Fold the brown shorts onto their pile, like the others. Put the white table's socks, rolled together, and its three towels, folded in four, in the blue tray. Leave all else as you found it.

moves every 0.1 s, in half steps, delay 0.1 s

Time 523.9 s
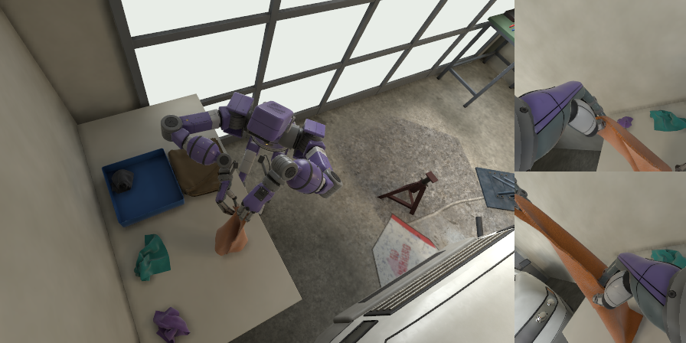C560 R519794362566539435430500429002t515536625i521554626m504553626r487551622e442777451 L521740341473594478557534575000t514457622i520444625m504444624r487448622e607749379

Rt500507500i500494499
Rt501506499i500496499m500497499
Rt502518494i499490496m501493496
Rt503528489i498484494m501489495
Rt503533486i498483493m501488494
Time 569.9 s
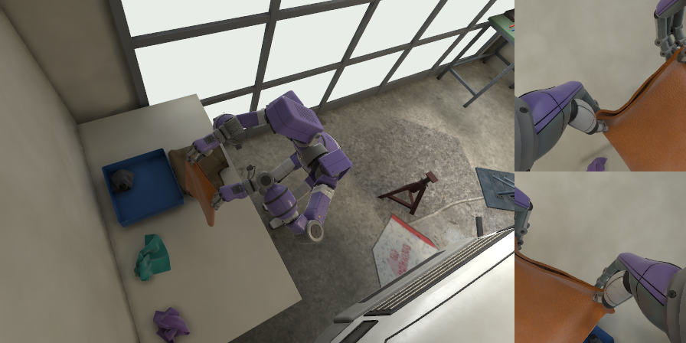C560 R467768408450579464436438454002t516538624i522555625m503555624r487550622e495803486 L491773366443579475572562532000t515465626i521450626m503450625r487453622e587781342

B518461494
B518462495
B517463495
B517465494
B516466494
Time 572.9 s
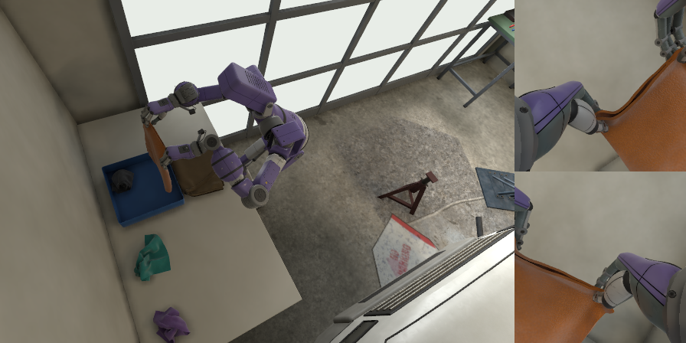C560 R419769448448579467434438458002t516538624i522555625m503555624r487550622e453803523 L441773405442579478573562528000t515465626i522450626m503450625r487453622e537781374

hold
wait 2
R505510498502500496500 L505510498502500496500
R512520499504500493500 L510520498502500492500
R517532497507500490500 L514532498504502488500
R517538497508500488500 L516538499504502487500
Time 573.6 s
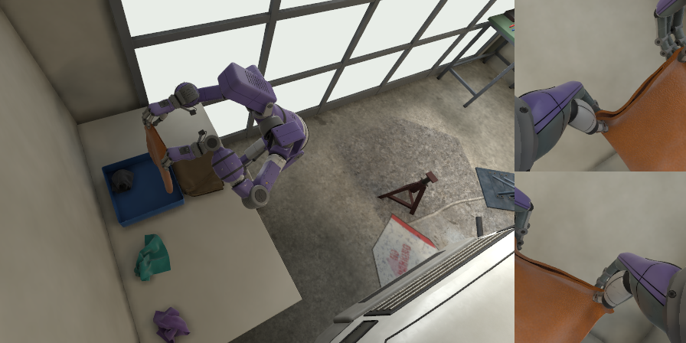C560 R421771448450581468432441457002t516538624i522555625m503555624r487550622e453804523 L442776405445581479576559529000t515465626i521450626m503450625r487453622e538782374

R515542501508500488500 L516542499504500487500
R513542504508500488500 L514544503504500487500
R511544505508500488500 L511546505504500487500
R509544504506500487500 L509544504504500487500
R507546504506500487500 L507546504504500487500e506508496
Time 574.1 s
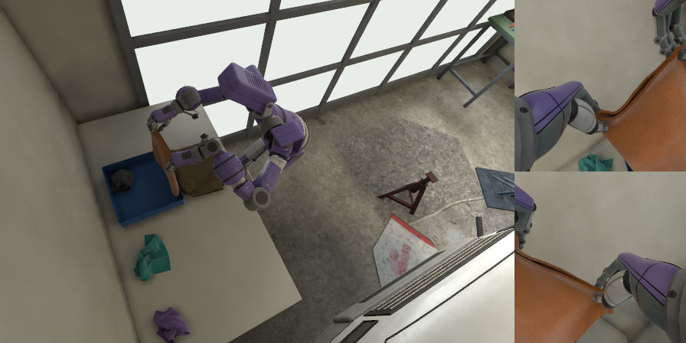C560 R425783449459587474426451453002t516538624i522555625m503555624r487550622e454808523 L446788406455587483582549530000t515465626i521450626m503450625r487453622e540785373

R505546503507500490500 L505544503506500487500
R498546499507500490500 L500544500505500489500
R491544496506500492500 L491544496503500490500
R484542492504500493500 L484542492502500492500
R477538488503500495500 L477538488
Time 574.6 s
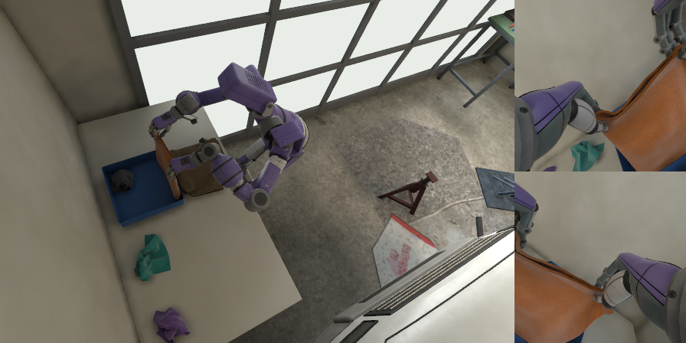C560 R424796449467592479422461450002t516538624i522555625m503555624r487550622e457814524 L446801405464592486587538532000t515465626i521450626m503450625r487453622e540789373

R470530485 L470532485501500498500
R466526483 L464526482
R464524482 L464522482
R462522481 L464524482e488506507
R464524482 L464526482e488506507
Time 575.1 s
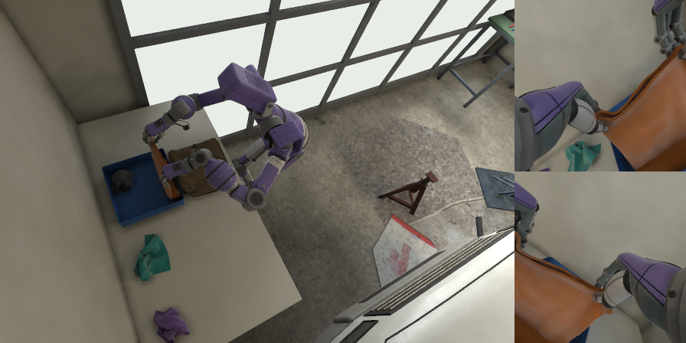C560 R417802445469593480422463450002t516538624i522555625m503555624r487550622e458816524 L438807402465593487587537532000t515465626i522450626m503450625r487453622e538792374

R466528483 L464526482
R468530484 L468530484
R468528484e501502498 L468530484
R468530484 L469530482
R468532484 L468532484
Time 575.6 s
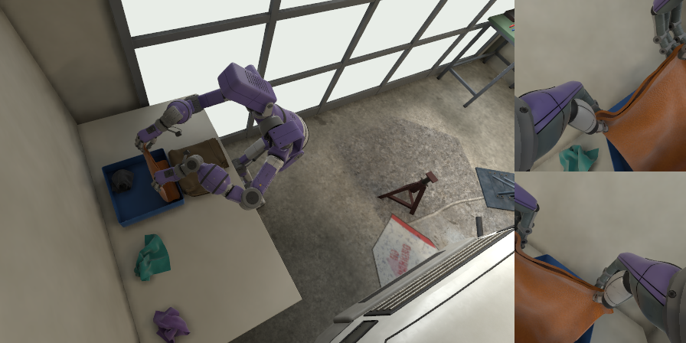C560 R408810440469593480422463450002t516538624i522555625m503555624r487550622e458817522 L429815397465593487587537532000t515465626i522450626m503450625r487453622e534795377

R470532485 L470532485
R470532485 L470532485
R470532485 L471532486
R470534485 L470534485
R471534486 L471534486
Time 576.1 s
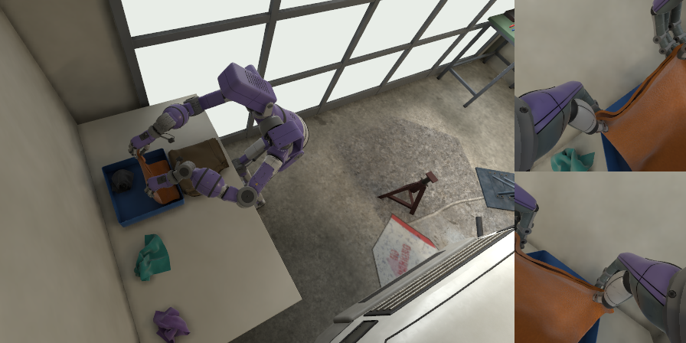C560 R400818436469593480422463450002t516538624i522555625m503555624r487550622e459818520 L421823393465593487587537532000t515465626i522450626m503450625r487453622e530798380

R473534487 L473534487
R479526492 L480526490e488504510
R487518494 L486518493
R495508497 L493508496
hold
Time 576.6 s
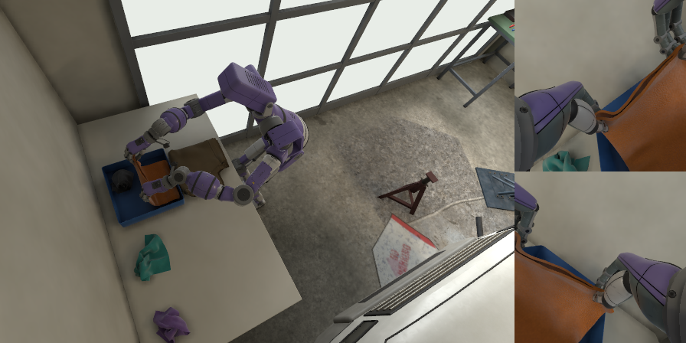C560 R394825433468593480422462450002t516538624i522555625m503555624r487550622e460819517 L416830390465593487587537532000t515465626i522450626m503450625r487453622e526801383

hold
R500500500
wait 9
R507504504501500498500 L505502503501500498500
R514508507502500496500 L513506506502500496500
R521512512504500496500 L520512510502500496500
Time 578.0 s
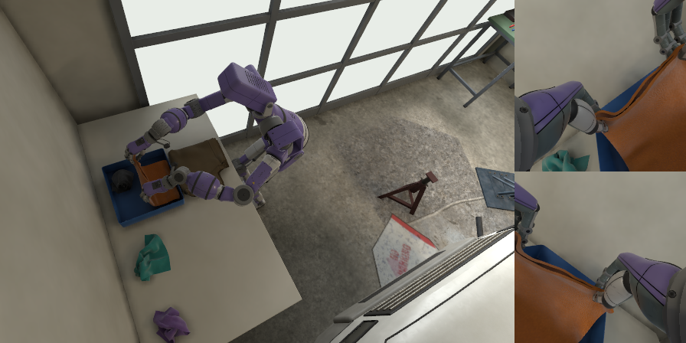C560 R396826434469593480422463450002t516538624i522555625m503555624r487550622e461820518 L417831391466593487587537532000t515465626i522450626m503450625r487453622e527801383

R524516514505500494500 L524514510503500495500
R525520512506500492500 L524516510501500494500
R525520512504502491500 L523516512501500494500
R524520514504500493500 L522518511503500495500
R526522515505500494500 L522518511503500495500
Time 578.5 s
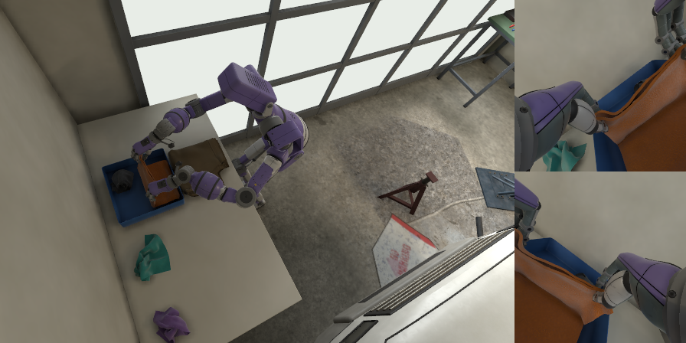C560 R402830437474595484419470449002t516538624i522555625m504555624r487550622e461822520 L422834394469594488589533533000t515465626i522450626m503451625r487453622e530802381

R524522514505500494500 L520520510503500495500
R523522512504500491500 L520522510504500493500
R522526513504500491500 L518522509502500492500
R522524511505500494500e502506514 L516520508501500494500
R521528512506500492500 L516522508503500495500e506500496
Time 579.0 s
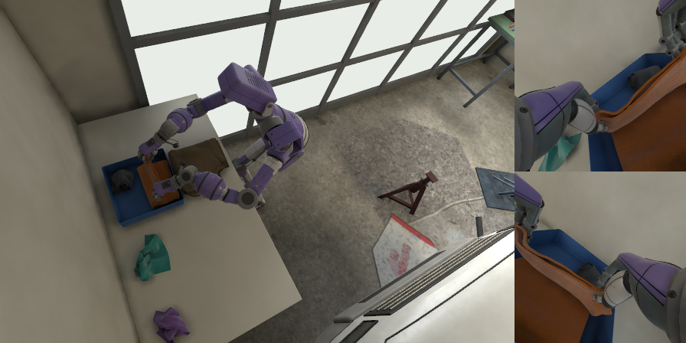C560 R408837441480597487418477448002t516538624i522555625m504555624r487550622e463826524 L428840396474596490590527534000t515465626i522450625m503451625r487453622e532804380

R520526510504500491500 L516524508504500493500
R520528510504500491500 L516522508
R519528512505500494500 L516524508501500494500
R519528512505500494500 L514524507501500494500
R517528511504500493500 L514522507503500495500
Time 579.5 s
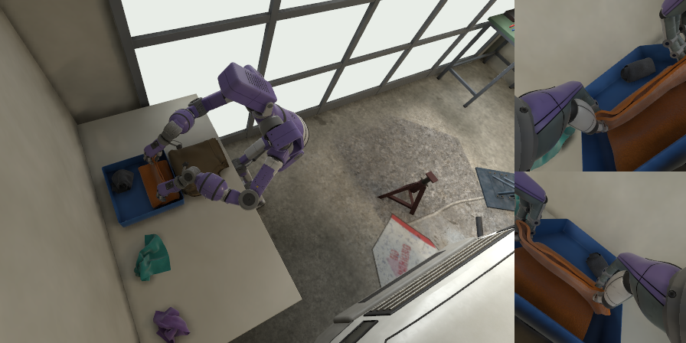C560 R414844444487599492416485447002t516538624i522555625m504555624r487550622e465828527 L432847399480598492591522534000t515465626i522450625m503451625r487453622e534806380

R517530511504500491500 L514522507503500495500
R518532509506500492500 L514522507
R516530508506500492500 L513524506502500496500
R514530507504500493500 L513522504502500496500
R511524505503500495500 L509516504
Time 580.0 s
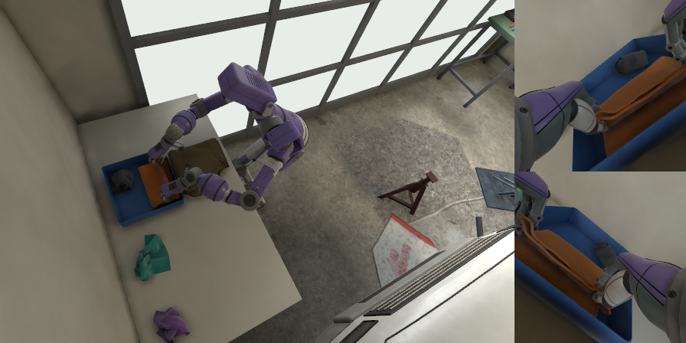C560 R418852447493600496416492447002t516538624i522555625m504555624r487550622e467831528 L436852400483598494592518535000t515465626i522450625m503451625r487453622e536808380

R507516504503500495500 L507512504499500497500
R504508502
hold
hold
R499500502
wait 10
R498500499 Lm501507497
R496500498t501519493i499490497m501496499r500502500 L498500499t503472490i498512495m501504498r500499500
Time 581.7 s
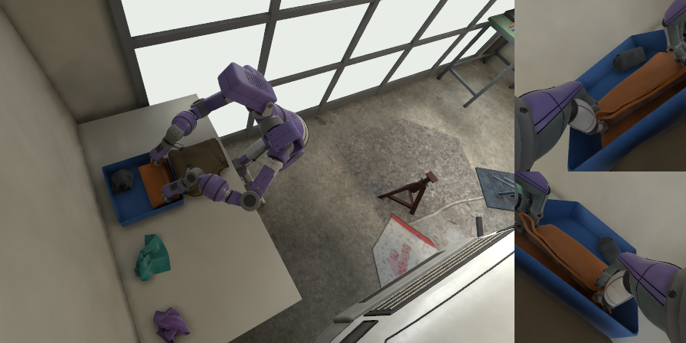C560 R420855447496600497415495447002t516538624i522555625m504555624r487550622e468832529 L437854401484599494592517535000t515465626i522450625m503451625r487453622e536809380

R493500496t500506498i499499499m501502500r500507500 Lt501488496i499500499m501496500r500492500
R493500496t499498500i499503500m500504501r500508500 L496500498t501493498i500498500m501497501r500494500
R495500497t499492500i499509500m500509501r500511500 Lt501499498i501490501m500492501r501492500
R496498498t499495500i500504500m500504500r500504500 L498498499t501494498i501494500m500497501r500498500
R498486499503500499500t499493500i500506500m500506500r500505500 L498486499503500495500t501500498i500490497m500494500r500494500
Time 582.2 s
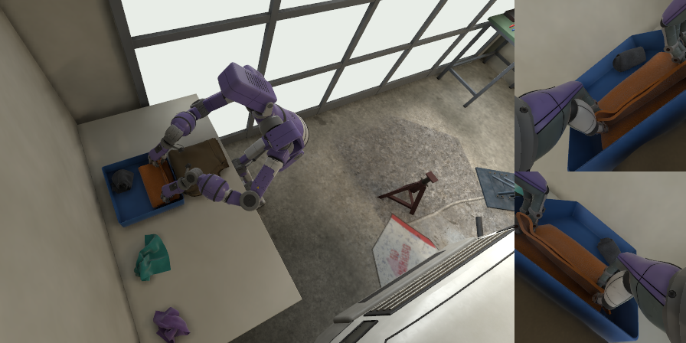C560 R418855447496600497415495447010t515535624i521560625m504560625r487559622e467831528 L436854401484599494592517535004t514465626i521446627m504445626r487446622e536809380

R500472500504500497500t500497500i500503500m500503500r500503500 L498472499505500489500t501507498i500487496m500492499r500491500
R502464501504500496500i500502500 L498462499506500487500t501509499i499487498
R503460499t500498500i500502500m500502500r500503500 L500458500505500489500t500504500i500498501m500498500r500497500e487468496
R503456499500498500500 L500456500t500504501i500501502m500497500r500496500
R502458501498498504500t500497500i500503500m500503500r500503500 L503458499t500505501i500500502m500495500r500495500
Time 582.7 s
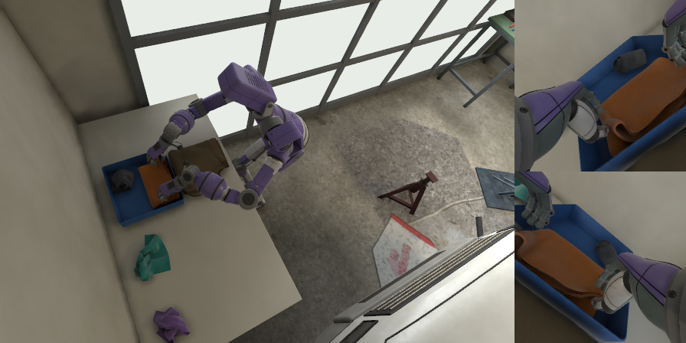C560 R418848447498600500415498447021t515529624i521565625m504565625r487565622e465828525 L436847401492600498593509535022t515470623i521431624m504436625r487436622e533804380

R500458500497500505500t500497500i500503500m500503500r500503500 L502458501499500502500r500495500
R500456500495500506500r500503500 L502458501498500504500t500503500m500497500r500497500
R500456500495500506500t500496500i500504500m500504500r500504500 L502458501498500504500t500504500i500497500m500496500r500496500
R498460499496500507500i500503500m500503500 L500458500498500504500t500503500i500498500m500498500r500498500
R496458498496500509500t500495500i500504500m500505500r500505500e490482502 L502456501497500505500t500505500i500496500m500496500r500496500
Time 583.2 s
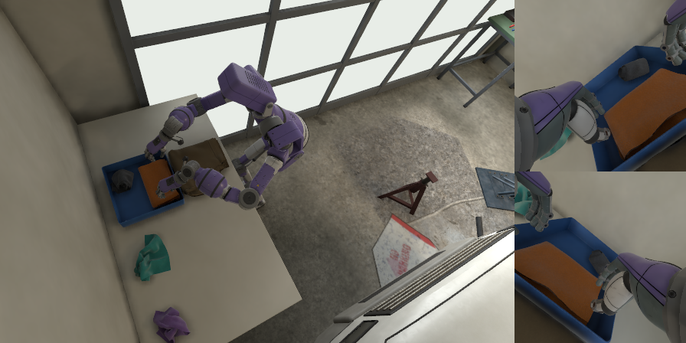C560 R419837447494600496416493446030t515525624i521570625m504569625r487570622e463825525 L437836401490599497593510535030t515476624i521430626m504430625r487430622e533800379

R498460499495500506500t500497500m500502500r500502500 L502460501t500503500i500498500m500498500r500498500
R498468499496500504500t500496500i500503500m500503500r500503500 L500468500498500504500t500503500i500497500m500496500r500497500
R498478499498500504500 L500478500t500502500r500498500
Li500498500
hold
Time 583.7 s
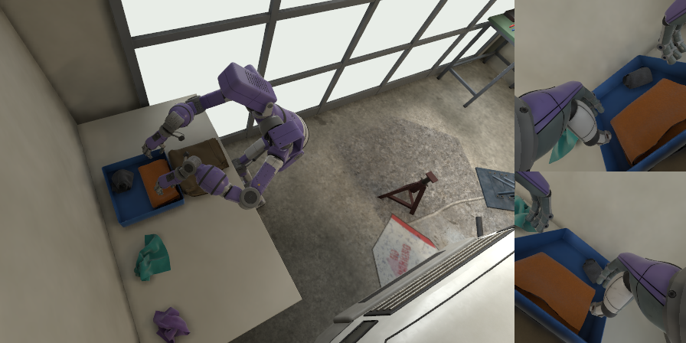C560 R418827446488599493417486447041t514519624i521575625m504575625r487575622e461822525 L437826401487599495593514535041t515481624i521426626m504425625r487425622e533796378

R500500500
L500500500
hold
B501503501
B503507503
B506513505
B508518508
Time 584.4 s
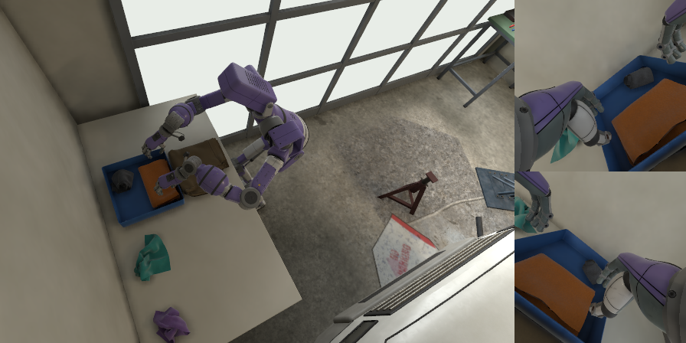C560 R418827445488599493417486446042t514518624i521575625m504575625r487576622e461822523 L437826399487599495593514535041t515481624i521425626m504424625r487425622e533796376

B510523509
B512528511
B514532512
B515534514
B515535515
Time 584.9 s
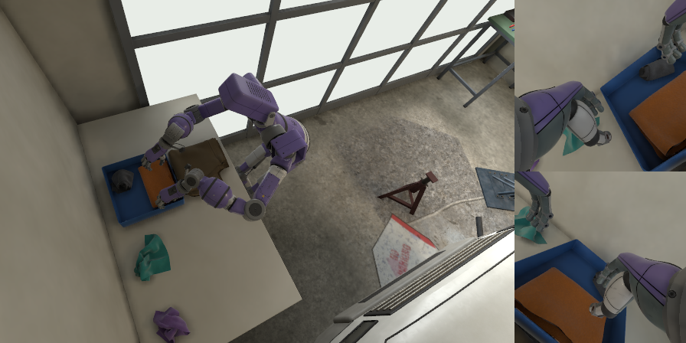C560 R421827426488599493419486443042t514518624i521575625m504575625r487576622e461822506 L442826381487599495591514538041t515481624i521425626m504424625r487425622e538796362

B516537516
B516538515
B517538515
B516538515
B516536515
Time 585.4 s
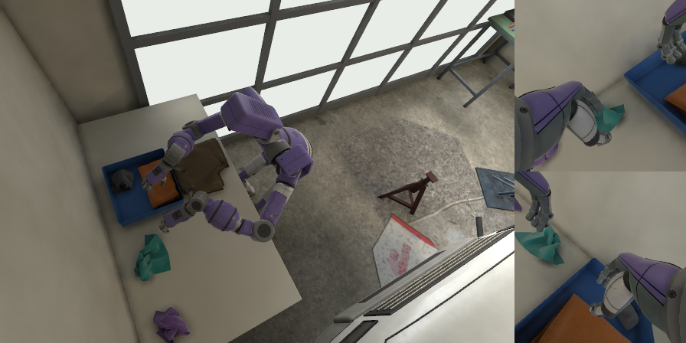C560 R427827394489599492422486439042t514518624i521575625m504575625r487576622e462822473 L451826350488599494589514544041t515481624i521425626m504424625r487425622e550796334

B514533513
B513529512
B511526511
B509521509
B508517507
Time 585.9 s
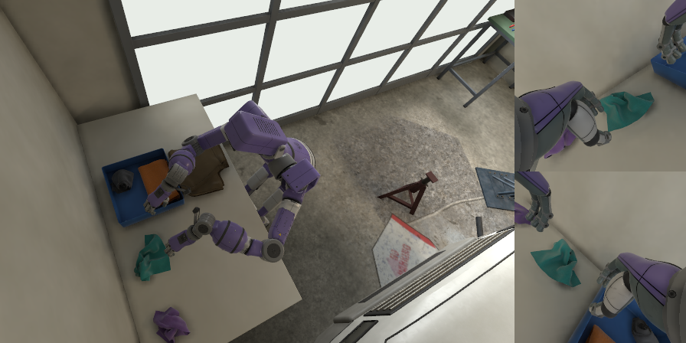C560 R433827370489599492425486435042t514518624i521575625m504575625r487576622e465822453 L459827328488599494587514548041t515481624i521425626m504424625r487425622e558796318

B506512505
B503507503
hold
hold
hold
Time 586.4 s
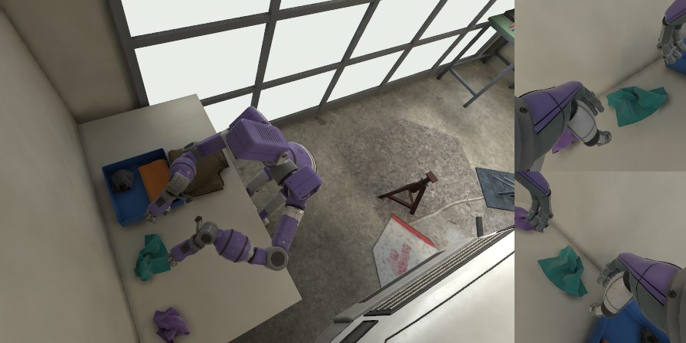C560 R435827363489599492426486434042t514518624i521575625m504575625r487576622e465822448 L461826321488599493586514549041t515481624i521425626m504424625r487425622e560796314

hold
hold
hold
hold
L490508497501504498500r500499500
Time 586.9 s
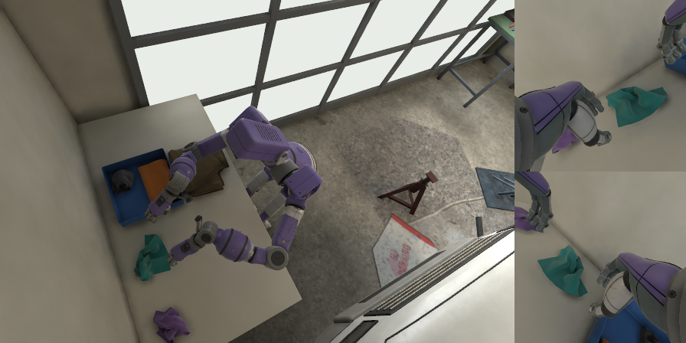C560 R435827364489599491426486434042t514518624i521575625m504575625r487576622e465822448 L461826322488599493586514549041t515481624i521425626m504424625r487425622e559796314

L479518492502506496500t500501500i500499500m500499500
L469530487503510495500r500499500
L462536486503512495500t500502500i500499500m500499500r500499500
L462540486503514495500i500499500r500499500
L464542487501514494500t500502500i500498500m500499500r500498500
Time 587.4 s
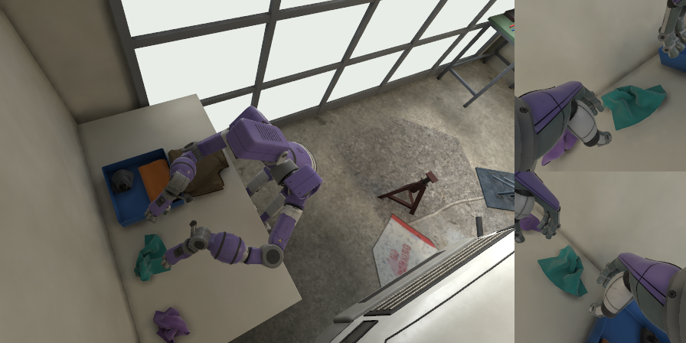C560 R435827363489599491426486434042t514518624i521575625m504575625r487576622e465822448 L455833319492600496590509542044t515483624i521424626m504423625r487423622e555797316

L466544488501514494500i500499500
L468544489503514495500t500502500i500499500m500498500r500498500
L472546489503514495500t500501500i500499500
L474548489503514495500t500501500
L477550493503510495500
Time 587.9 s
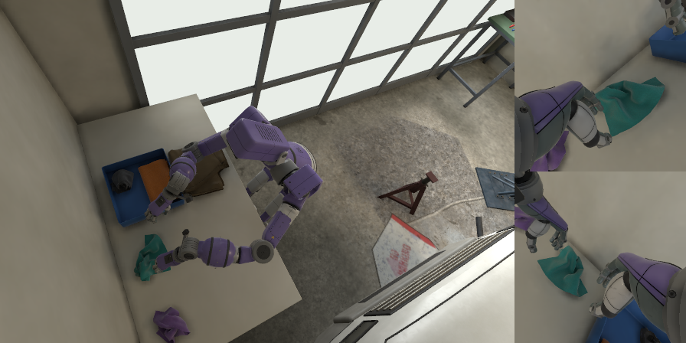C560 R435827363489599491426486434042t514518624i521575625m504575625r487576622e465822448 L446846316498600499596502529048t515485624i521422626m504421625r487421622e545801323

L480550495502508496500
L483552494
L487552496
L492542498
L495526497
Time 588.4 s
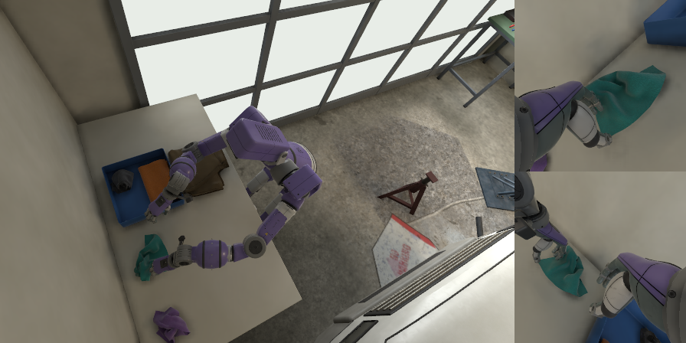C560 R435827363489599491426486434042t514518624i521575625m504575625r487576622e465822448 L442858315500600501597500525048t515485624i521422626m504421625r487421622e540805328

L498514499
hold
hold
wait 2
L500502500498500499500
L500504500
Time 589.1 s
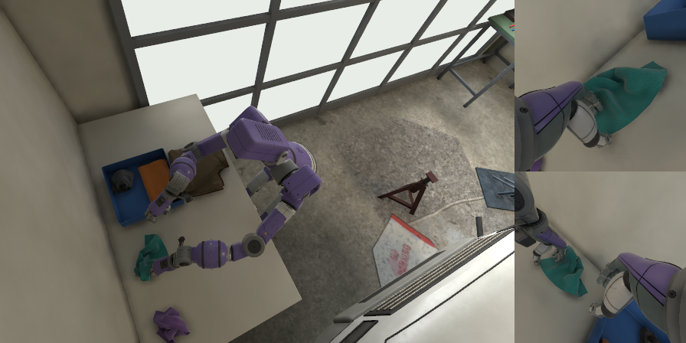C560 R435827363489599491426486434042t514518624i521575625m504575625r487576622e465822448 L442861314500600500597500525048t515485624i521422626m504421625r487421622e539807329

L500506500
L500508500
L500508500
L500510500
hold
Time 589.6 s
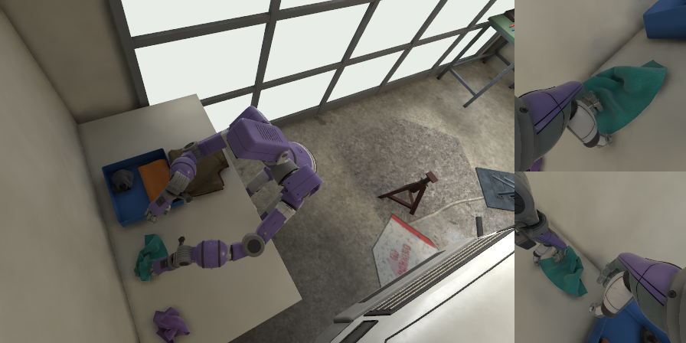C560 R435827364489599491426486434042t514518624i521575625m504575625r487576622e465822448 L441862315499600499597501525048t515485624i521422625m504422625r487421622e539807330

Lt500498500i500501500m500502500r500502500
Lt501495500i500503500m500501500r500506500
Lt501488499i500506499m500502500r500506500
Lt501480496i500511498m500505499r500505500
Lt502475494i500515497m500508499r500503500
Lt502481495i500512498m500508499r500504500
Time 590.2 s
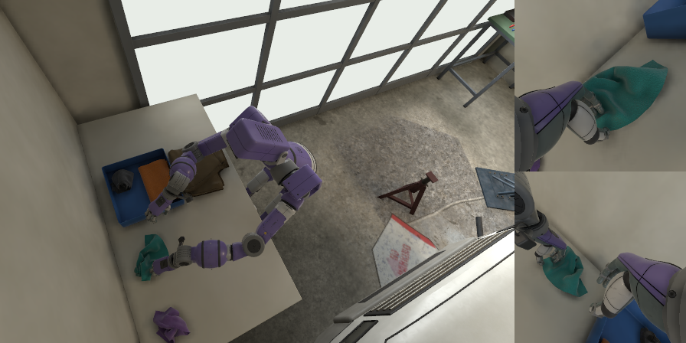C560 R435827364489599491426486434042t514518624i521575625m504575625r487576622e465822448 L441862315499600499597501525025t516469622i521431624m504426624r487428622e539807330

Lt501489497i500509499m500507500r500505500
Lt500497500m500505500r500506500
Lt499503502i500502500m500503501r500506500
L501508498t499506503i500499501r500506500
Lt499507503r500505500
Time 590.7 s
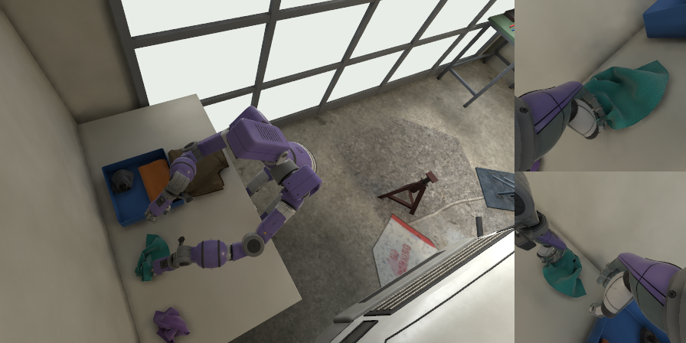C560 R435827364489599491426486434042t514518624i521575625m504575625r487576622e465822448 L441862315500600499597501525004t517458620i521442623m504436623r487436622e539807330

Lt499507503i500497502m500499502
hold
L503510499t499506502i500496502r500499500
Lt499509501i500494501m500497501r500495500
L503510499t499510502i500492501m500496501r500492500
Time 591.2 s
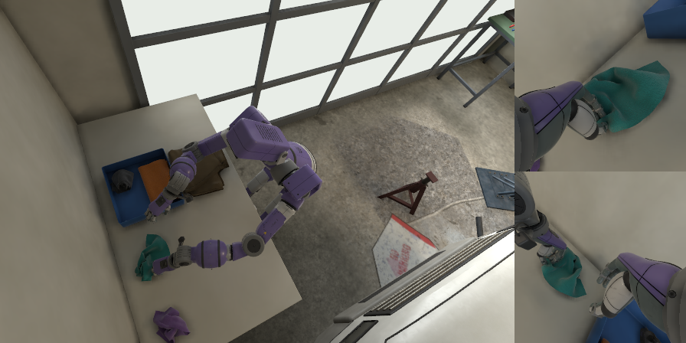C560 R435827364489599491426486434042t514518624i521575625m504575625r487576622e465822448 L441862315499600499597501525010t515464623i521440624m504437624r487439622e539807330

Lt500510502i500492501m500495501
Lt500509501i500493501
L503510499t500506501i500497501m500499501r500501500
Lt500502501i500498501m500498501r500503500
L502508501t501491499i500503500m500501500r500505500
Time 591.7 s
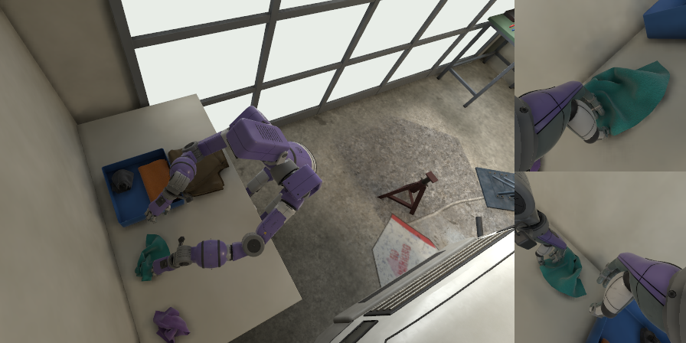C560 R435827364489599491426486434042t514518624i521575625m504575625r487576622e465822448 L441862315500600499597501525024t515472624i521433625m504433625r487433622e539807330

Lt502482496i500508498m500504499
Lt503477492i500513496m500506498
L501508498t502482492i500511496m500506498r500502500
Lt501491496i500506498m500504499r500503500
L503506499t500495498i500505499m500502500
